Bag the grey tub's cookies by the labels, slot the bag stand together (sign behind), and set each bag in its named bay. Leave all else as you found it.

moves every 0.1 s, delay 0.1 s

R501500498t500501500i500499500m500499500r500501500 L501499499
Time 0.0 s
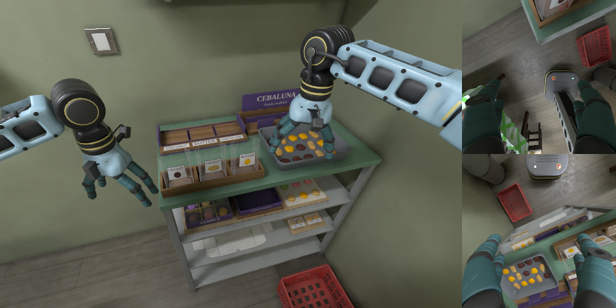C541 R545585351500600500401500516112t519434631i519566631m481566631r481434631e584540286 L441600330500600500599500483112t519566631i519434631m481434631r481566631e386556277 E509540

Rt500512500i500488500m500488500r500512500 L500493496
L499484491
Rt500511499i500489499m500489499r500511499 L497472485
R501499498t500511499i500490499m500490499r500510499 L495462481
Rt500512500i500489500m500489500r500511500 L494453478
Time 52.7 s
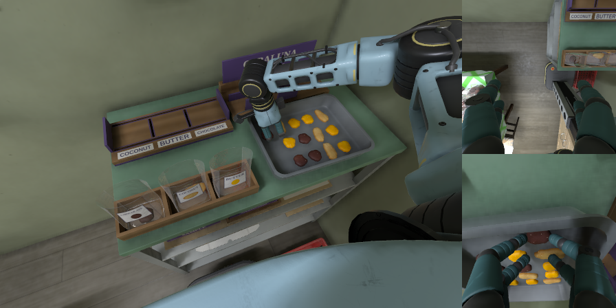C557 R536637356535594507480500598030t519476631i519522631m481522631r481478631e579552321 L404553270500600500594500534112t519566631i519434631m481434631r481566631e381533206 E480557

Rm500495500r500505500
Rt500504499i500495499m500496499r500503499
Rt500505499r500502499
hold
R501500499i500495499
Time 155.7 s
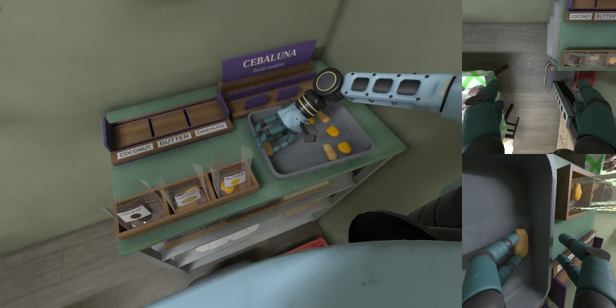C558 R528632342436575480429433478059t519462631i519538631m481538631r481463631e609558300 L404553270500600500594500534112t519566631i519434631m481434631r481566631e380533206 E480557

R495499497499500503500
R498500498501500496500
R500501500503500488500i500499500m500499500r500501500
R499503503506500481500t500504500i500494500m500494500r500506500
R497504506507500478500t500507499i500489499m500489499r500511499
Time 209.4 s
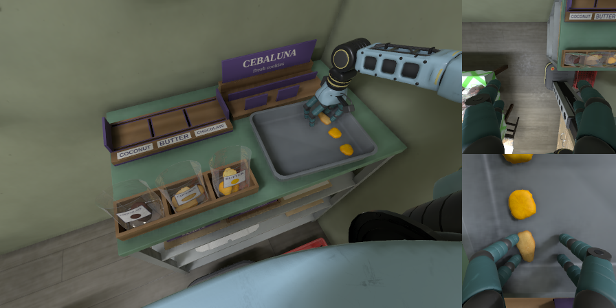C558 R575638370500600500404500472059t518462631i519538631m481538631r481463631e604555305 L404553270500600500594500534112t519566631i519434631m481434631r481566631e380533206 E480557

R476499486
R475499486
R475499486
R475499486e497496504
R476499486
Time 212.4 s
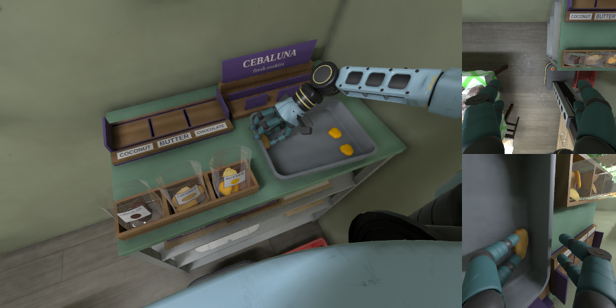C558 R527632348435574481429432479059t518462631i519538631m481538631r481462631e605559304 L404553270500600500594500534112t519566631i519434631m481434631r481566631e380533206 E480557

R498500498501500496500
R500502500504500487500i500499500m500499500r500501500
R498503503506500481500t500504500i500494500m500494500r500506500
R497504507507500478500t500507499i500489499m500489499r500511499
R495505509507500477500t500504500i500496500m500496500r500504500
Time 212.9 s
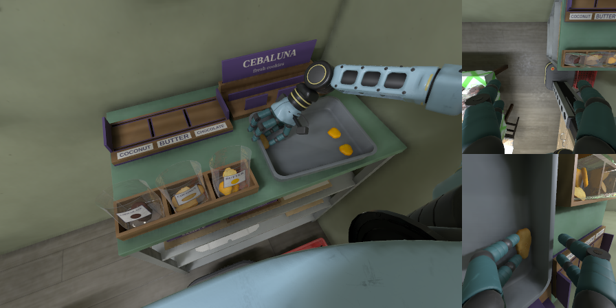C558 R526633349448584484420445476051t518466631i519533631m481533631r481467631e603557306 L404553270500600500594500534112t519566631i519434631m481434631r481566631e380533206 E480557

R496506509507500476500t500501500e477488520
R497506508507500477500t500504500i500495500m500495500r500505500e476488520
R499505506507500478500t500503500i500499500m500499500r500501500e475487518
R500504503505500485500t500503500i500495500m500495500r500505500
R500501501503500491500t500501500i500501500m500501500r500499500
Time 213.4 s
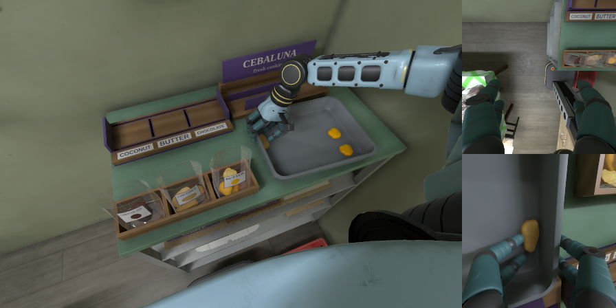C558 R526636352476597492407475472043t518470631i519529631m481529631r481471631e595553313 L404553269500600500594500534112t519566631i519434631m481434631r481566631e381533206 E480557

hold
hold
hold
hold
R499501499
R497503499
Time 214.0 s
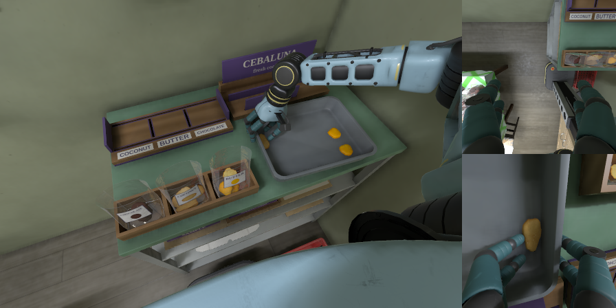C558 R525636352479598493407478472043t518470631i519530631m481530631r481470631e594552314 L404553269500600500594500534112t519566631i519434631m481434631r481566631e380533206 E480557

R495503498
R494503498
R495502497t500499500
R496503497500500501500
R496503497
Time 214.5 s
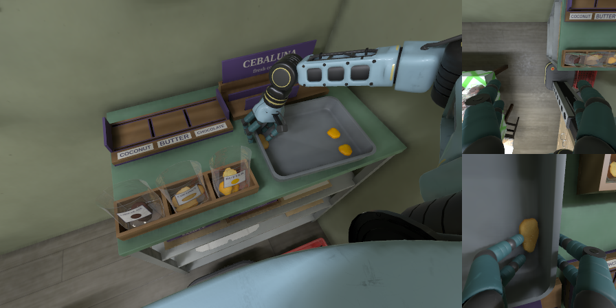C557 R524637352479598493406478472044t518469631i519530631m481530631r481470631e592553315 L404553270500600500594500534112t519566631i519434631m481434631r481566631e380533206 E480557

R494502497
R489496495t500501500
R484490494
R480484493t500502500
R481482493
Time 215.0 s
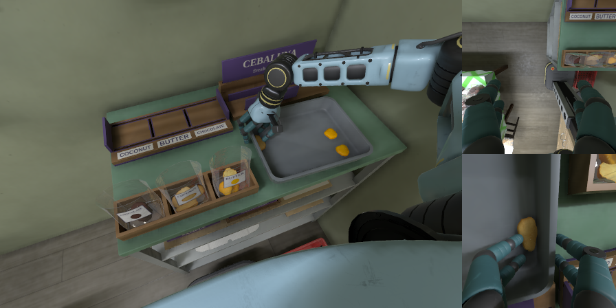C558 R519634350479597493407478472045t518469631i519530631m481530631r481470631e590552316 L404553270500600500594500534112t519566631i519434631m481434631r481566631e380533206 E480557

R483485493
R487489495t501502500
R490491496t501502500
R493492497t500501500
R496494498
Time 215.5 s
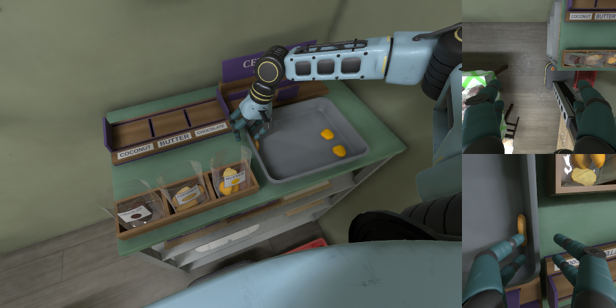C558 R513630349478597493407477472042t519471631i519530631m481530631r481470631e588550317 L404553270500600500594500534112t519566631i519434631m481434631r481566631e381533206 E480557

Rt500499500
Rt500499500
R500499499
hold
hold
R511500501501499507500t500505500i500496500m500495500r500505500
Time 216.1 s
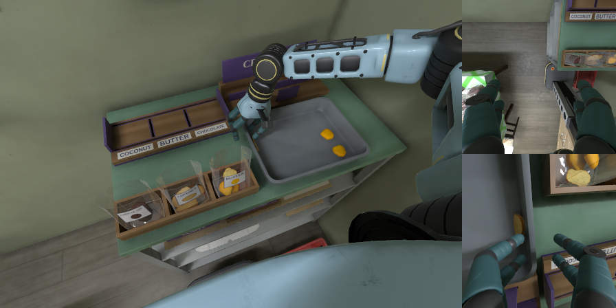C558 R513629349478597493407477472043t519470631i519530631m481530631r481470631e588550317 L404553269500600500594500534112t519566631i519434631m481434631r481566631e381533206 E480557

R520502502501498514500
R523508503499498520500t500505500i500496500
R519513503497499521500t500503500i500496500m500496500r500504500
R517516504496499517500m500496500r500504500
R517515506497498513500t500504499i500494499m500493499r500507499
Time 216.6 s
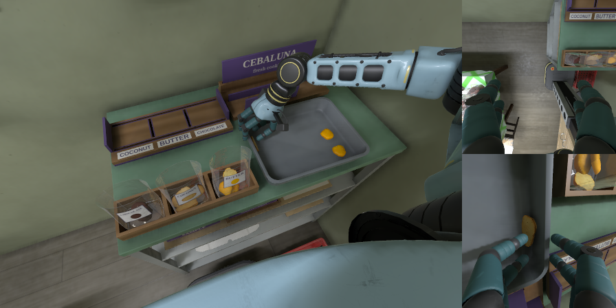C557 R519632350457590490415456471032t519476631i519525631m481524631r481476631e598556310 L404553270500600500594500534112t519566631i519434631m481434631r481566631e380533206 E480557

R519511506498498507500t500501500i500499500m500498500r500501500
R520506506499497503500m500501500
R520502506500497501500e503498498
R519501506500497500500i500500501e503498497
R514501504t500499500e501499499
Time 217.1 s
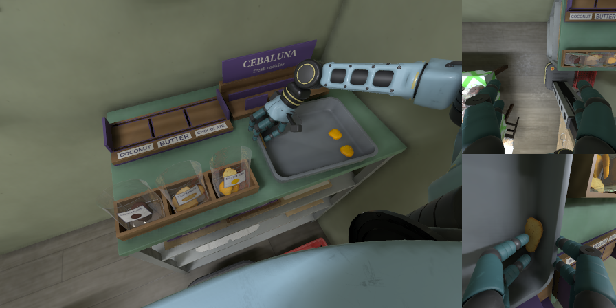C558 R526635353451586487419450469031t519478631i519525631m481523631r481478631e601557308 L404553270500600500594500534112t519566631i519434631m481434631r481566631e380533206 E480557

R508502502m500499500
Ri500498500
hold
R500500499i500497499
Rt500504500i500499499m500495500r500504500
hold
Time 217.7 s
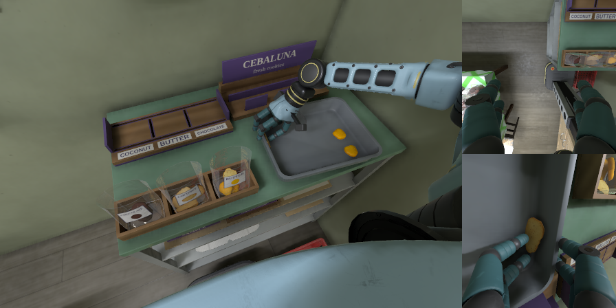C558 R528636353452587486419450468030t519477631i519524631m481522631r481478631e601558308 L404553270500600500594500534112t519566631i519434631m481434631r481566631e380534206 E480557

Rt500504500r500504500
Rt499500500i500499500m500499500r500501500
Rt500502499i500493499m500495498r500504499
Rt500502499m500494498r500504499
Rt500504499i500493498m500494498r500505498
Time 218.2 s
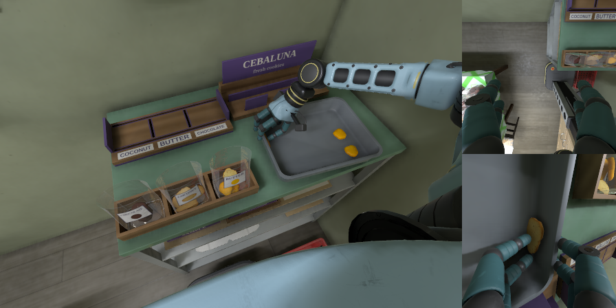C558 R528636353452587486419450468024t518481630i519521631m481517630r481483630e601558308 L404553270500600500594500534112t519566631i519434631m481434631r481566631e380534206 E480557

Ri500495499r500504499
hold
Rm500497500
hold
hold
Rt500503499
hold
hold
Rm500498499
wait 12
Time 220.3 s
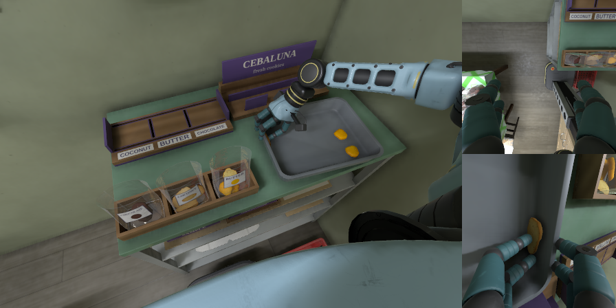C558 R528636353452587486419450468019t518482630i519518630m481514630r481487629e601558308 L404553270500600500594500534112t519566631i519434631m481434631r481566631e380534206 E480557

hold
hold
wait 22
R498501497505501494500t500502500i500499500m500499500
R495503496509501487500t500499500i500499500m500501500
R493504495511501481500i500501500r500499500
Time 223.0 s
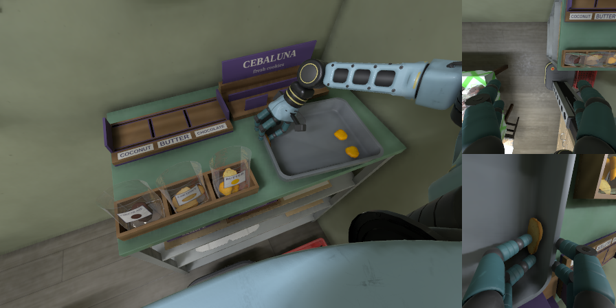C558 R528637353457590490416456467019t518483630i519518630m481514630r481487629e601557308 L404553270500600500594500534112t519566631i519434631m481434631r481566631e380534206 E480557

R492504496511501479500
R493503497510500479500i500499500e480489516
R493503497509500481500i500499500e478489515
R494500497506500487500
R496496498503501495500
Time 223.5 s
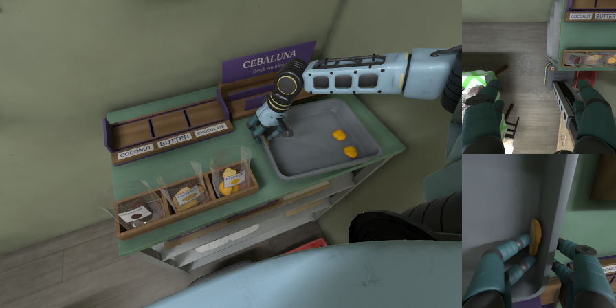C557 R526638352481598502409483463019t519482630i519518630m481515630r481487629e596554312 L404553270500600500594500534112t519566631i519434631m481434631r481566631e380534206 E480557

R498492498502501504500
R499488498502501509500
R499486497501501511500
R499485498499500511500
R498486498497500511500
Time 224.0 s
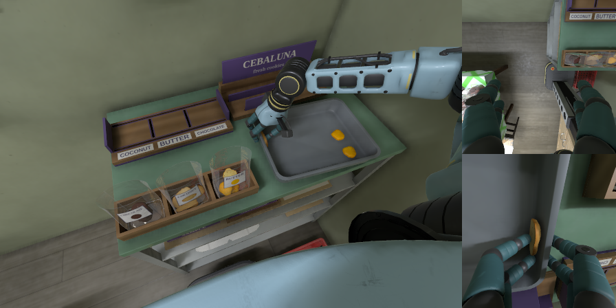C558 R525634352474596505409478464020t519481630i519517630m481515630r481487629e599553310 L404553269500600500594500534112t519566631i519434631m481434631r481566631e380534206 E480557

R498487499496500511500
R498487498496500509500t500501500
R498488498497500507500t500498501i500497501m500498501r500500502
R497490497498500505500
R496493497i500497501r500501502
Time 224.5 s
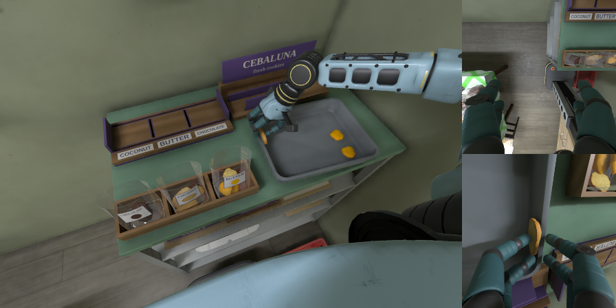C558 R523629351463593500413465465020t519479631i519516631m481514630r481486630e602553307 L404553270500600500594500534112t519566631i519434631m481434631r481566631e380534206 E480557

R496496497i500496500m500497501r500503501
R496498498i500495500m500496501r500505500
R497499498i500495500m500496500r500505500
R497499498i500495500m500495500r500506500
Ri500495500m500495500r500505500
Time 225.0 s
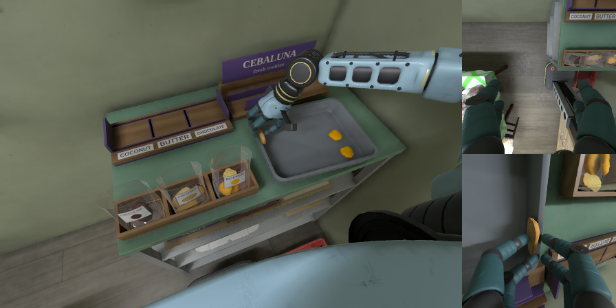C558 R522628351462592500413464466016t519478631i519510631m481510631r481491631e602553307 L404553270500600500594500534112t519566631i519434631m481434631r481566631e380534206 E480557

R498498498i500495500m500495500r500504500
R499498498501500498500t500502499i500499499m500498499r500503499
R499497498502500496500t500505498i500495497m500494496r500508496
R499495498503500494500t500508498i500492496m500490495r500511494
R499492499503500493500i500491495m500489494r500512494
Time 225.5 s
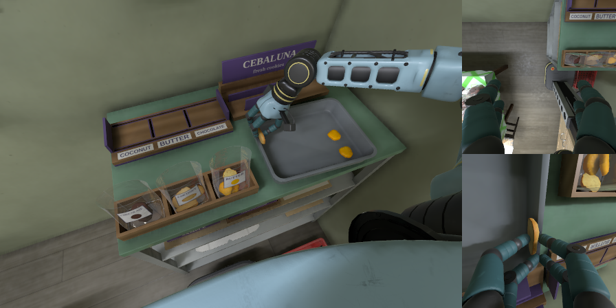C558 R521627350465594501412468465008t519481630i519505630m481506631r481494631e601552308 L404553270500600500594500534112t519566631i519434631m481434631r481566631e380534206 E480557

R498488499503500492500t500507498i500491496m500488494r500512494
R499487499503500492500t500507498i500491496m500487494r500513494
R499490499502500494500
R500494499
hold
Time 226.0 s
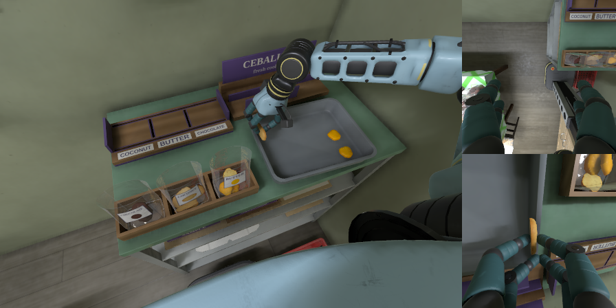C558 R521623350474596505410477464006t519481630i519504629m481506631r481495631e599550310 L404553270500600500594500534112t519566631i519434631m481434631r481566631e380534206 E480557

hold
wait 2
R500487498e500492499
R499474497500502499500e501489498
R495457494501506499500e500486498
R490449489500511498500e498483499
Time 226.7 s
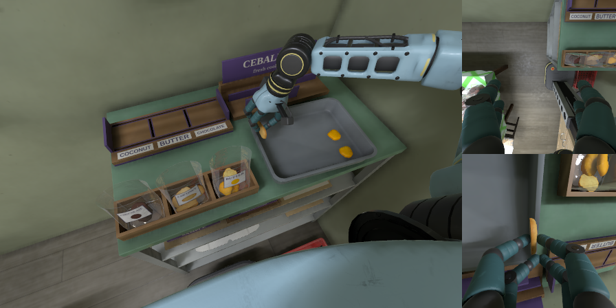C558 R521619350474596505409477464006t519481630i519504629m481506631r481495631e599548309 L404553270500600500594500534112t519566631i519434631m481434631r481566631e380533206 E480557

R485446484500517497500
R481450479500521496500
R478458477500523496500
R477468476500523496500
R477477476500524496500
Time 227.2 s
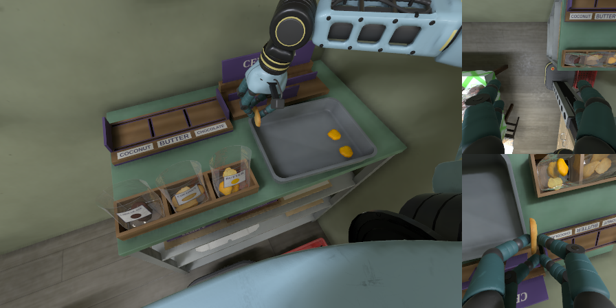C558 R514598343481597511402482489006t519481630i519504629m481506631r481495631e595538311 L404553270500600500594500534112t519566631i519434631m481434631r481566631e381533206 E480557

R477483475500524496500
R478487475500524496500e470478510
R478490475500524496500
R478494475500524496500
R477496475500524496500t500508497i500493497
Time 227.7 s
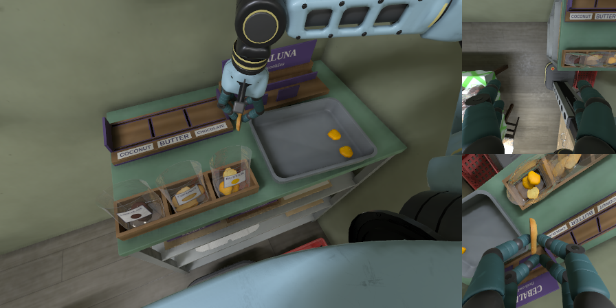C558 R505591334492598516403488523006t519481630i519504629m481506631r481495631e583530315 L404553270500600500594500534112t519566631i519434631m481434631r481566631e381533206 E480557

R477498475500524496500
R477499475501524496500
R478499475501525496500
R478500475500525496500
R478500475500524496500e457488500
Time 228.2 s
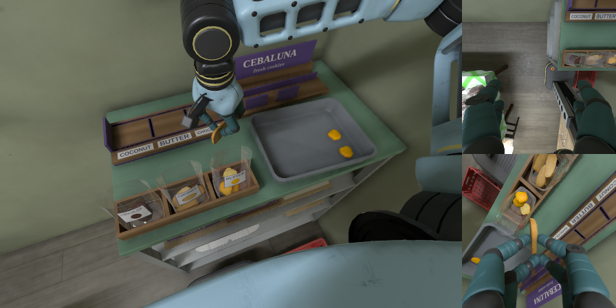C558 R496591325503598518414493551006t519482630i519504629m481506631r481495631e570525317 L404553270500600500594500534112t519566631i519434631m481434631r481566631e381533206 E480557

R477500475500524496500
R478500475500524496500
R478500475500524496500
R478501475500524496500
R478503476501524496500
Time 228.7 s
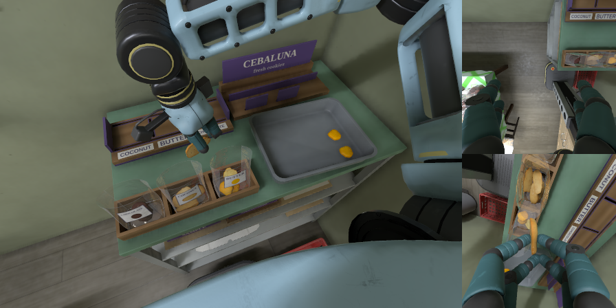C557 R486591314517598514440499580006t519482630i519504629m481506631r481495631e549521316 L404553270500600500594500534112t519566631i519434631m481434631r481566631e381533206 E480557

R480511478501522497500
R483520481501519497500e467505494
R489526486500513499500
R495526492
R499518497
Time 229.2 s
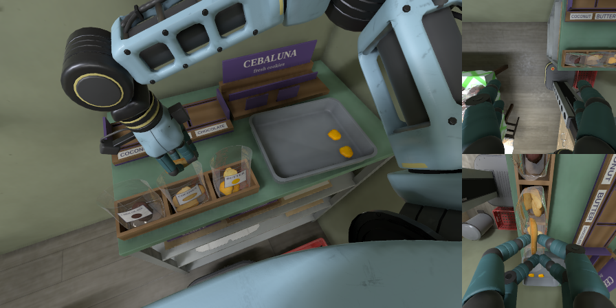C557 R479596306525596510463500593006t519482630i519504629m481506631r481495631e538522314 L404553270500600500594500534112t519566631i519434631m481434631r481566631e381533206 E480557

R501509499
hold
R502501499500500500500
hold
hold
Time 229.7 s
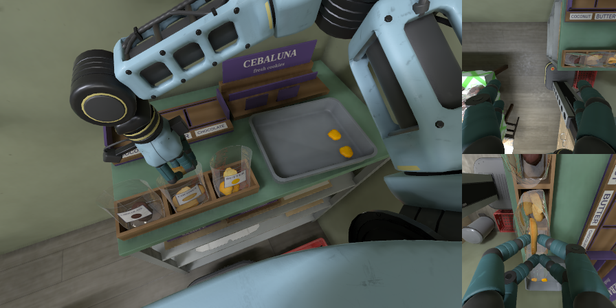C557 R478601305524597509465500594006t519482630i519504629m481506631r481495631e536524315 L404553270500600500594500534112t519566631i519434631m481434631r481566631e381533206 E480557

hold
hold
R503499500
hold
hold
hold
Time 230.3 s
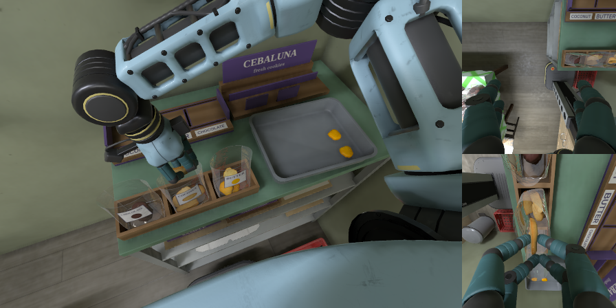C557 R479601306525596509465500594007t519482630i519505630m481506631r481495631e537524315 L404553270500600500594500534112t519566631i519434631m481434631r481566631e381533206 E480557

hold
Rt500504499i500496498m500494497r500507497
Rt500499500i500499500m500499500r500499500
Rt500498500i500502500m500502500r500498500
Rt500496500i500504500m500504500r500496500
Rt500490500i500518500m500516500r500485500
Ri500518501m500516500r500484500
Rt500497501r500487500
Rt500503501
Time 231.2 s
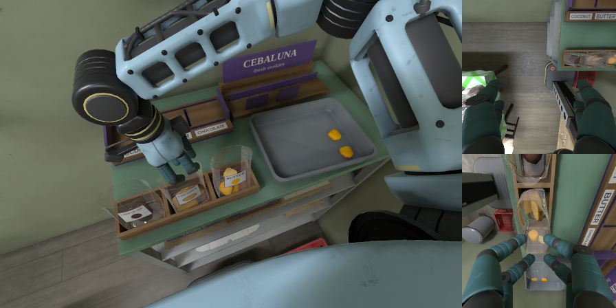C557 R479601306525596509465500594032t519472630i519520630m481520631r481480631e537524315 L404553270500600500594500534112t519566631i519434631m481434631r481566631e381533206 E480557

hold
hold
Rr500499500
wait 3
R504490501
R509481503
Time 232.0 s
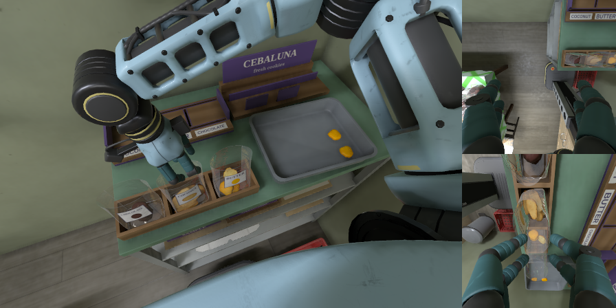C557 R479601306525596509465500594033t519475631i519524631m481524631r481476631e537524315 L404553270500600500594500534112t519566631i519434631m481434631r481566631e381533206 E480557

R522479510501500499500
R535485517501500497500t500498499i500502500m500502500r500498499
R548492524502501496500e540493504
R556496529502501495500t500498500m500502500r500498500e547495504
R560498531502501495500e550496502
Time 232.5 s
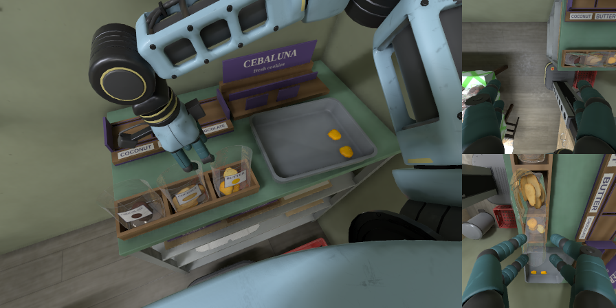C557 R490595312527596510465500594036t519474631i519526631m481526631r481474631e551520316 L404553270500600500594500534112t519566631i519434631m481434631r481566631e381533206 E480557

R561499531501500495500e551500500
R561499530501500495500e551502498
R561500530502500495500e550505495
R561503529502500494500e549508494
R562507529502500494500e547511492
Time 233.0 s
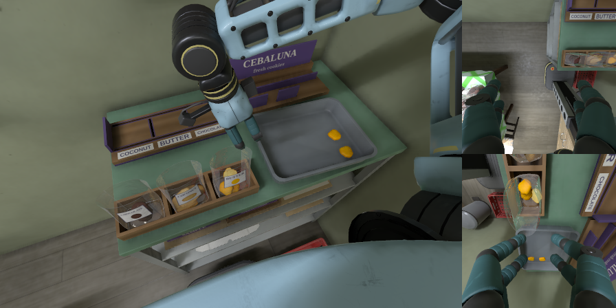C558 R512595323532594512465500594037t519473631i519526631m481526631r481473631e568521316 L404553270500600500594500534112t519566631i519434631m481434631r481566631e381533206 E480557

R562511528502500494500e545512490
R561514527502500495500e544514488
R560518526502500495500e543522489
R560521525502500495500e543529488
R559525523502500495500e540535488
